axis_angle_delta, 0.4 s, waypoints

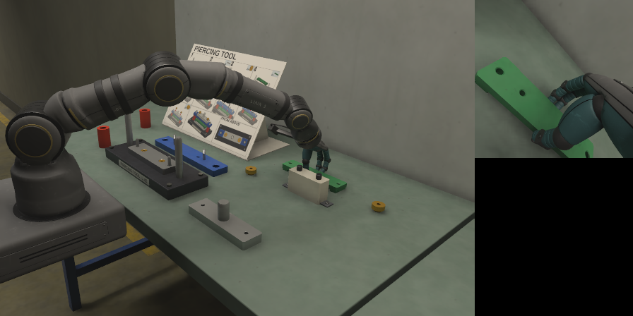R 662 -195 18, 0 0 -100, 100 2 0, 38, tips 13 13 104, 20 64 105, 6 64 105. Base. Camera -156 -845 500, 59 70 -40, 77 -64 2

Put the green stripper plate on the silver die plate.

position: -0.3 0.1 7.3; rotation: -0.23 -0.97 0.01 0.2; gripper: 2.3; thumb: 0.2 2.5 -0.6; index: -0.1 -1.4 -0.3; middle: -0.1 -1.3 -0.4
base: 0.0 0.0 0.0
